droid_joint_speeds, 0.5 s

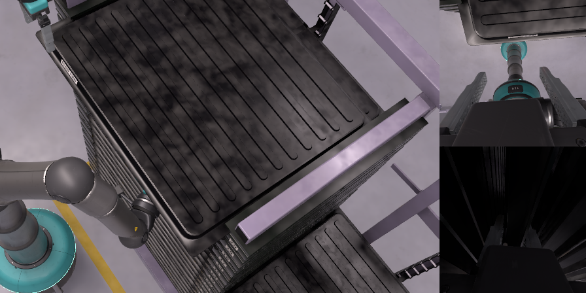R joints 151 31 136 116 98 90 111, 429 -337 1487, 87 50 4, 4 1 -100, 24. L joints 161 4 -117 57 -21 115 -128, 281 -6 1698, 0 0 -100, 0 -100 0, 80. Torso joints 575. Camera 54 -743 2739, 34 26 -90, 79 -60 13

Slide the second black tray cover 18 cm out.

[0.16, -0.02, -0.35, 0.25, -0.23, 0.19, -0.14, 1.00, 0.00, 0.00, 0.00, 0.00, 0.00, 0.00, 0.00, 0.00, 0.000]
